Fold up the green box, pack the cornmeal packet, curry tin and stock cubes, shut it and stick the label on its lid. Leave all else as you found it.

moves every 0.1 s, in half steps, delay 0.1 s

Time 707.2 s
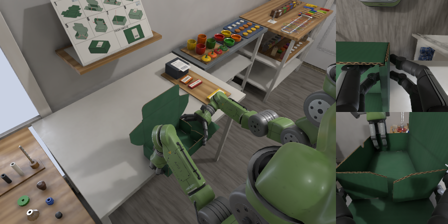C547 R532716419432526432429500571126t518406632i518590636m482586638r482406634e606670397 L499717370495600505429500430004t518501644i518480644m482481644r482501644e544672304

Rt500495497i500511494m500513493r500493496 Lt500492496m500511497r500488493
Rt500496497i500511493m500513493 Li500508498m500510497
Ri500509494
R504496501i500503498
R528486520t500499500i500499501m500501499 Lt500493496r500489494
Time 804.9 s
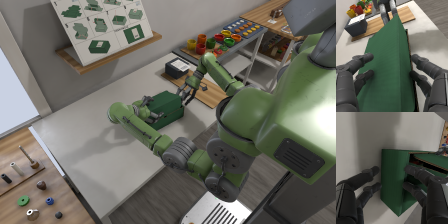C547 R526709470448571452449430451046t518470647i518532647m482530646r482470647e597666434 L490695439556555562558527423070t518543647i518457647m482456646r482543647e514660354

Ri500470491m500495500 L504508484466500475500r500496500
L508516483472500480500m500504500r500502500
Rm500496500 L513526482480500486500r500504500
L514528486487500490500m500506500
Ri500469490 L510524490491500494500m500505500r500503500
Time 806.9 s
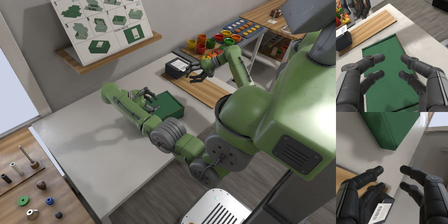C547 R538685501420559514441419502030t518477647i518523646m482523646r482478646e610670421 L488686442566563541520539410034t518526646i518476646m482474646r482525646e505650365

R539500586502568518500 L490488521534536531500
R536510586502566518500 L489488523531536531500i500498500r500501500
R530520580503562517500 L487488524531538531500
R520526571504552513500 L486490523533536529500
R506534557503536508500 L487490521534536531500
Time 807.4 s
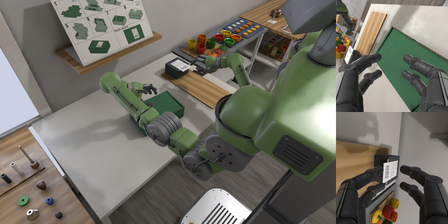C547 R547687523431548554462412528030t518477647i518523646m482523646r482478646e612675417 L485684448562568539479562425040t518527647i518472647m482472647r482528647e503649370

R492544542501522504500 L490488521534536531500
R480550531 L490486521533536529500
R479546521 L490488518528530525500
R489526509 L494494509516516515500
R496508499
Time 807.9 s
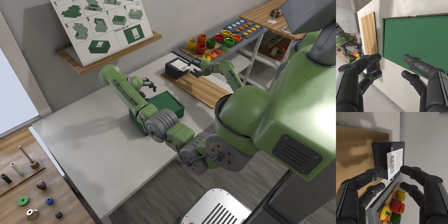C547 R544699534438545564468411532030t518477647i518523646m482523646r482478646e609677420 L482682454556572541442569457040t518528647i518472647m482472647r482528647e501650374

hold
hold
hold
R487510510500502500500e492484514
R475518523e485484527
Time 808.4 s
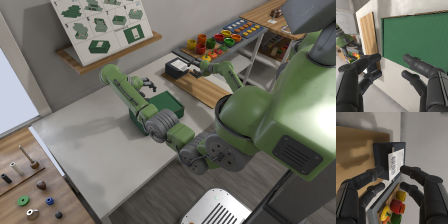C547 R544699533438545564468411532030t518477647i518523646m482523646r482478646e609677420 L482681454556572541442569457040t518528647i518472647m482472647r482528647e501650374

R473518524
R478518520 L501502499
R482512519
R486512514
R492506509
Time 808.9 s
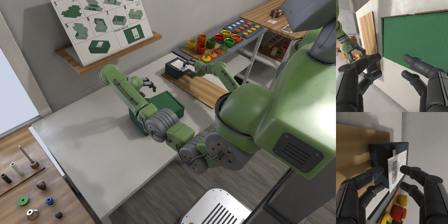C547 R537704540438545564468411532030t518477647i518523646m482523646r482478646e605675427 L482682454556572541442569457040t518528647i518472647m482472647r482528647e501649374

hold
hold
R500496497
Rt500503500i500498500m500498500r500502500
Rt500505500i500496500m500496500r500504500
Rt500505500
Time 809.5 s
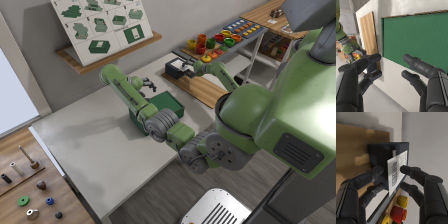C547 R536705541438545564468411532027t518479647i518522646m482522646r482478646e604675429 L482681454556572541442569457040t518528647i518472647m482472647r482528647e501649374

Rt500505500i500496500m500496500r500504500
Rt500505500i500496500m500496500r500504500
Rt500505500i500496500m500496500r500504500
Rt500505500i500496500m500496500r500504500
Rt500505500i500496500m500496500r500504500
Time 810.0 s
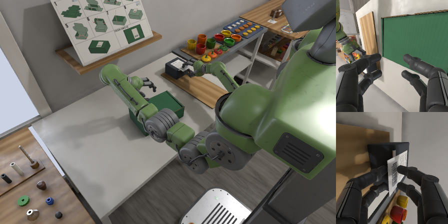C547 R536705541438545564468411532013t518487647i518516646m482516646r482484646e604675429 L482682454556572541442569457040t518528647i518472647m482472647r482528647e501649374

Rt500505500i500496500m500496500r500504500
Rt500505500i500496500m500496500r500504500
Rt500505500i500496500m500496500r500504500
Ri500496500m500496500r500504500
Ri500496500m500496500r500504500
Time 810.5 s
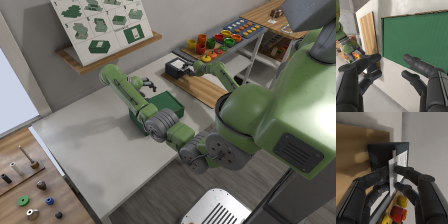C547 R536705541438545564468411532000t518494647i518511646m482511646r482490646e604675429 L482682454556572541442569457040t518528647i518472647m482472647r482528647e501649374

Rt500500499i500501500m500495500r500504500
R501496499t500501499i500499500m500499500r500502500
R501484499t500506497i500493497m500494497r500505497
R501468499t500510496i500486494m500488494r500511494
R500454497t500512495i500483492m500484492r500514493
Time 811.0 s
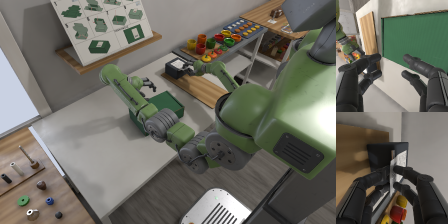C547 R536702541438545565469411532000t518495646i518509646m482508646r482494645e604674429 L482682454556572541442569457040t518528647i518472647m482472647r482528647e501649374

R501446493t500511495
R496446479m500486493r500512494
R487454462500502500500
R475468434
R470482411500504500500
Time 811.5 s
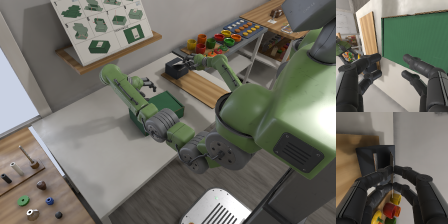C547 R535690535439545565469411533000t518497646i518508646m482507646r482495645e605672423 L482682454556572541442569457040t518528647i518472647m482472647r482528647e501649374

R465490398500504500500
R464490397500504500500
R464490400499504501500
R464490400497504500500
R464492400499504499500
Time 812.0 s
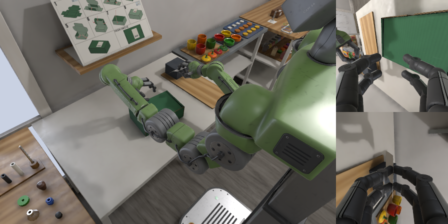C547 R525687508442546567470411535000t518497646i518508646m482507646r482495645e610673406 L482681454556572541442569457040t518528647i518472647m482472647r482528647e501649374

R464492397500504500500
R464492397500504500500
R465492398499504499500
R464492400497504500500
R464492400499504501500
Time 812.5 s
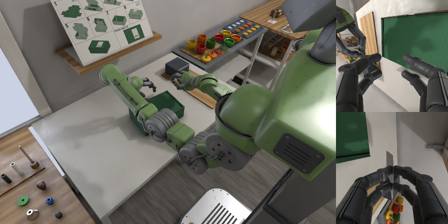C547 R515685480446547570471412537000t518497646i518508646m482507646r482495645e615673400 L482681454556572541442569457040t518528647i518472647m482472647r482528647e501649374

R464492397500504500500i500483492r500511495
R465492398499504499500
R464492400497504500500
R467492406497504500500
R480494441
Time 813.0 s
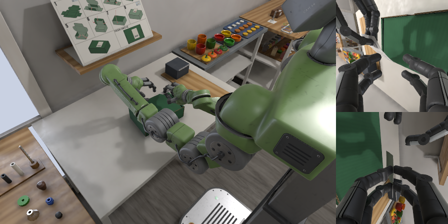C547 R505683453449547572472412538000t518497646i518508646m482507646r482495645e611673399 L482682454556572541442569457040t518528647i518472647m482472647r482528647e501649374

hold
hold
hold
hold
hold
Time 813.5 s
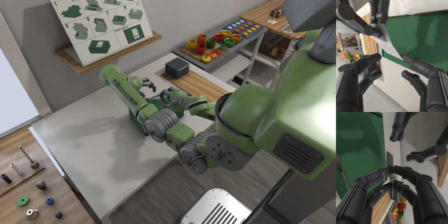C547 R503682448449548571472412539000t518497646i518508646m482507646r482495645e610672399 L482682454556572541442569457040t518528647i518472647m482472647r482528647e501649374

R493516510e496490501 Le499488501
R487534518499500499500
R487540518497500497500
R493540513494498494500 L506502500
R497532503491498494500 L517506511
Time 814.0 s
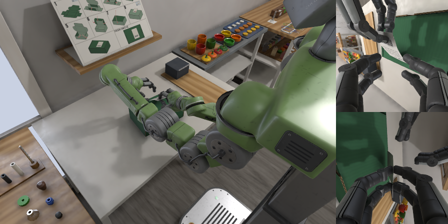C547 R501690452450550571471413541000t518497646i518508646m482507646r482495645e607672400 L482682454556572541442569457040t518528647i518472647m482472647r482528647e501648374

R507532493489500492500 L533516521
R511528489486500492500 L540522525500502500500
R510524487486500492500 L540522525
R510522487489500492500 L538522527
R508518489490500493500 L537524525
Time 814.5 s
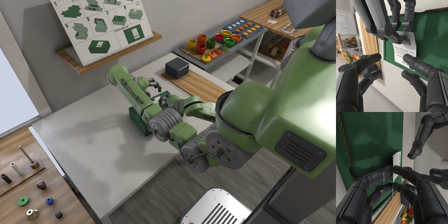C547 R502698450454561564464421550000t518497646i518508646m482507646r482495645e607671400 L490687460556572540442569457040t518528647i518472647m482472647r482528647e506652377

R507510493493500496500i500483491r500510496 L530532518
R503502497497500497500 L521542513
L513542507
L507538501
L504534499
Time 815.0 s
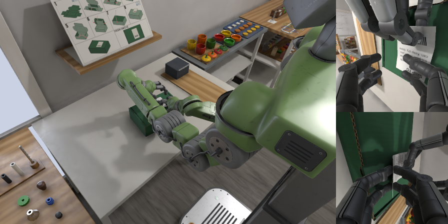C547 R503700449456565562462424553000t518497646i518508646m482507646r482495645e606671400 L496697464556572540442569457040t518528647i518472647m482472647r482528647e508656378

L501528499
L503524497t500505502
Lt500508502r500507501
Lt500511503r500509502
Lt500513503r500511502
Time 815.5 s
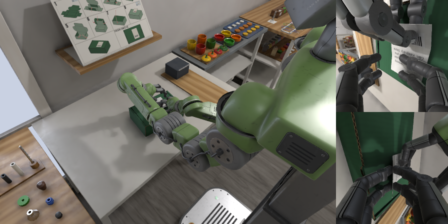C547 R503701448456565562461424553000t518496646i518508646m482507646r482495645e606671400 L495700464555573541441569457033t519520645i518472647m482472647r482521645e508657378

Rt500508496i500487494m500490495r500508497 Lt499514503r500512502
Rt500503499i500495498m500496499r500503499 Lt499515504r500514503
R501494501t500499500i500501500m500501500r500499500 Lt499516504r500515503
Rt500499500i500501500m500501500r500499500 Lt499517504r500515503
R500492500t500499500i500502500m500502500r500498500 Lt499517503r500516502
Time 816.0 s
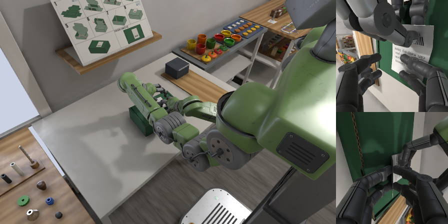C547 R503701449456565562462424553000t519494647i518508646m482508646r482493646e606671400 L496699464555573541441569457035t519523646i518472647m482472647r482523646e508656378

R503492497t500499499i500503500m500503500r500498499 Lt499518503r500516502
R506490494t500494499i500506500m500506500r500495499 Lt499519503r500517502
R508490489t500490498i500509500m500509500r500491499 Lt499520503r500518502
R513490484t500491498i500506501m500506501r500491499
R517488477t500495497r500494498 Lt499521503r500519502
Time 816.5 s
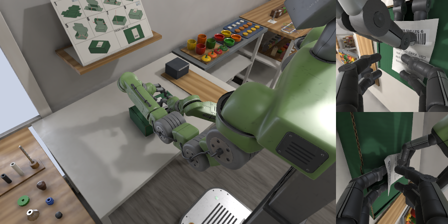C547 R503700448456565562462424553014t519485648i518514646m482513646r482485647e606671400 L496699465555573541442569457036t519524646i518472647m482472647r482524646e508656378

R517490477r500496498 Lt499521503r500520502
R513492482i500498499m500499499r500501498 Lt499521502r500521502
Rt500506498i500492497m500493497r500510497 Lt499521502
Rt500511497i500487495m500487495r500516495 Lt499521502r500521502
Rt500513496i500485494m500485494r500519493 Lr500521502
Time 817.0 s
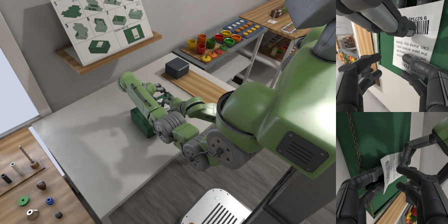C547 R506699446456565562462424552019t519480646i518515646m482514646r482480647e609671399 L496699465555572541442569457039t519526646i518472647m482472647r482525646e508656378

Lr500521502
R504492490t500494503i500511504m500512504r500495501 Lr500521502
R508490486t500491505i500515506m500516506r500493502 Lr500522502
Rt500492504i500515505r500493501 Lt499519503
Rt500498501i500506502m500505502
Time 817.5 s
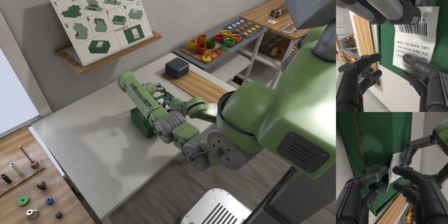C547 R507699444456565562462424553016t519483647i518515647m482515646r482482649e610671399 L496699465555572541442569457040t519527646i518472647m482472647r482526646e508656378

Ri500500499 Lr500523502
R500500500500500500500t500501499i500498499r500501497 L500500500500500500500
Lt499518503
Rr500502499 Lt499514501r500519501
Lt499510501r500514501
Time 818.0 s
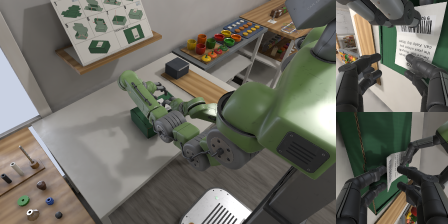C547 R507699444455565562462424552018t519483647i518517647m482517647r482482646e610671399 L496697465555572542441569457046t518533648i518472647m482472647r482534648e508656378

R499500499r500501501 Lt499509501r500513501
Lt500508500i500501500m500501500r500511500
R503498494499500499500 L500526492t501491498i500514496m500514496r500488497
R507496487497500497500 L501542490497502497500t501480494i500526491m500526491r500473491
R507496487497500497500 L506542491499502496500t501479494i500528489m500528489r500470490
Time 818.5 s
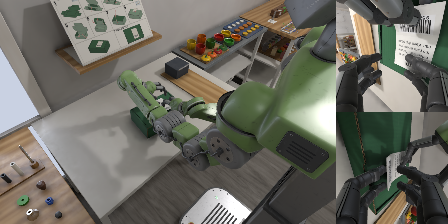C547 R507698443456566561461425553018t519483646i518517646m482517647r482483647e610670399 L495699465555573542441569457031t518526645i518479645m482479645r482525645e508656378

Lt500489497i500511496m500511496r500486496
Lt500502502i500494503m500494503r500506505
Lt500513506i500478509m500483507r500522510
R501500501 Lt500516505i500477507m500481506r500531509
Lt500518504r500533507
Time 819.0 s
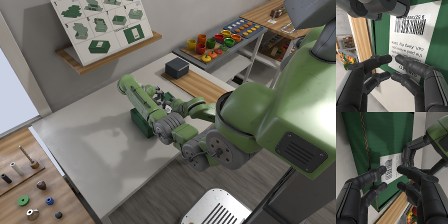C547 R508698442456567561461425554018t519483646i518517646m482517647r482483647e610670399 L495701464555572542441569458015t519515644i518484645m482483645r482509643e508657378

Lt500518503r500533504
R499502504 Lt500518504m500497500r500532503
Lt500518504r500532502
Lt500518504r500533502
R497502500 Lt499519504r500533501
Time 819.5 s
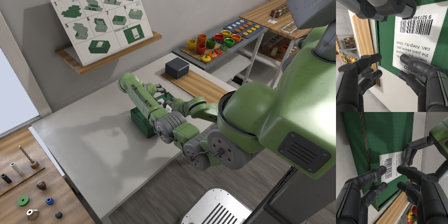C547 R508698442456567561461425554018t519483646i518517646m482517647r482483647e610670399 L496700465555572542441569458034t519522645i518473646m482472647r482520646e508656378

Lt499520504r500534501
R503500494 L499526490t499520504r500535501
R522490477499498499500 L500512489497498497500t499521503r500535500
R541484470 L505500480497496497500t500521503r500535500
R551484485500502500500 L518500464499494499500t500519502r500532500
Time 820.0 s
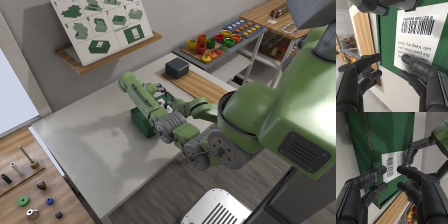C547 R512697439456567560460426554018t519483646i518517646m482517647r482483647e616670399 L497698465555572542442570458041t518529647i518472646m482472647r482530646e509657377

R559484511501506499500 L529504450500494500500r500526500
R565486536501510496500 L541510442500496500500t501510501r500520500
R568490553501512496500 L542514446501496499500t501506501r500515501
R568492559500512497500e534508488 L531524460t501502500r500510501e521520470
R567494560501512496500 L520534474t501500500r500506501
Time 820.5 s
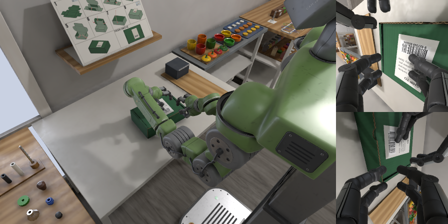C547 R528693447462568563462426556018t519483646i518517646m482517647r482483647e628669397 L504696454551572547442569457050t518538648i518472646m482472647r482542647e519666364

R566494562501512496500 L511546486497500497500t500499500r500505502
R558494555503512497500 L508550491t501500500r500506502
R534496531 L513544496t500503501r500509503
Lr500512503
Lt500509502
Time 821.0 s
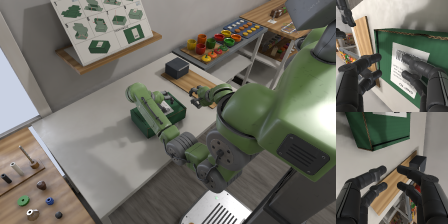C547 R542691459468568566465426558018t519483646i518517646m482517647r482483647e632668393 L504700451550573547441568457036t518525645i518472646m482472647r482526646e520667363

R500502503 Lr500517503
Re487532504 L514532500t500511503
Re487532504 Lr500518503
Re489520503 Lt500512503r500519503
Rt500499500i500501500m500501499r500499500 Lt500513503i500499500m500499500r500520503
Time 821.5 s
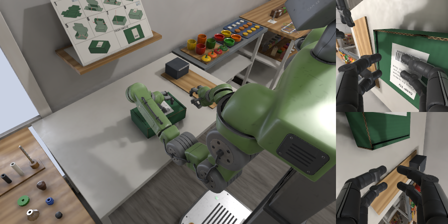C547 R542692459468567567466426558018t519483646i518517646m482517647r482483647e632671393 L504700451550573547441568457036t518524645i518472646m482472647r482525646e520667363

Rt500493500i500507500m500506499r500494500 L514514500t500520503i500494501m500494500r500527502e501510499
Rt500488500i500512500m500512500r500488500 L513490501t500526502i500490501m500490500r500533501e500502500
Rt500484500i500516500m500516500r500484500 L499474496t501526501i500491500r500533499e492492503
Rt500486500i500515500m500516500r500485500 L479466485499500496500t501521500r500528498
Rt500491500 L454468469t500514498r500521496
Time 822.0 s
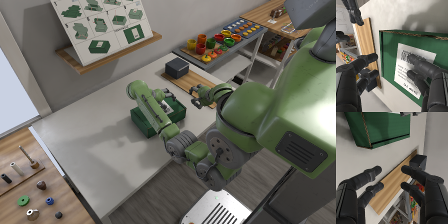C547 R543692460468568566466427559046t519468647i518530647m482530647r482470647e632672394 L504695452552572546442569456068t519547647i518463647m482464647r482549648e518665364

L435472458500502497500t500488499i500514497m500514497r500485499
Rm500502500 L422478451t500472497i500529492m500528492r500459496
L419482451497502497500t500497500i500497500m500497500r500498500
Ri500501500r500499500 L420482453t500503501r500508501
L420482453497502500500t500503501r500509501
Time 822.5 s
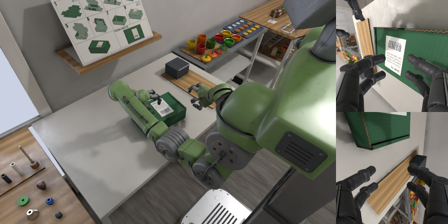C547 R542692459468568567465427558059t519462647i518537646m482538646r482463647e632672393 L485689440554571544444570456049t519539646i518475645m482475645r482540646e507657362

L419484451497504500500m500492501r500495500
L419484451r500496500
L445488465r500495500
L481496485r500496500
Lr500496500
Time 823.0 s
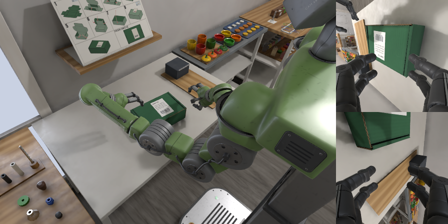C547 R542692459468568567465427558059t519462647i518538646m482538646r482462647e632672393 L466685429556571542443570457060t519538646i518463646m482462647r482542647e496649361

hold
L503498500
hold
hold
R500498497
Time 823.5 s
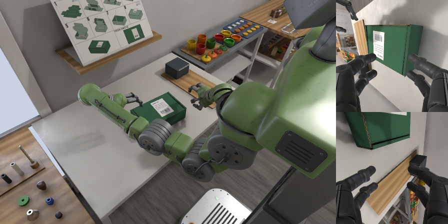C547 R542692459468568567465427558059t519462647i518538646m482538646r482462647e632672393 L466685429555572542443570456060t519538646i518463646m482462647r482539647e496649361

R503498497
hold
hold
hold
hold
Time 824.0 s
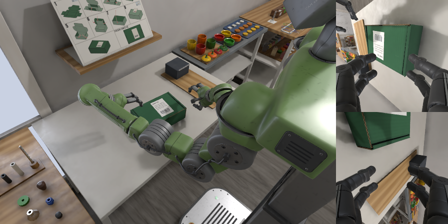C547 R542692459468568567465427558059t519462647i518538646m482538646r482462647e632672393 L466685429555572542443569456060t519538646i518463646m482462647r482538647e496649361

hold
hold
hold
hold
hold
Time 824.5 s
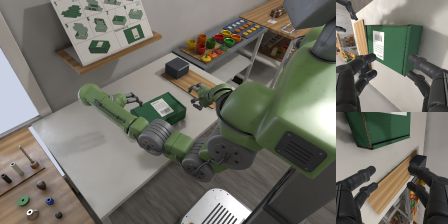C547 R542692459468568567465427558059t519462647i518538646m482538646r482462647e632672393 L466685429555572542443570456060t519538646i518463646m482462647r482538647e496649361

done
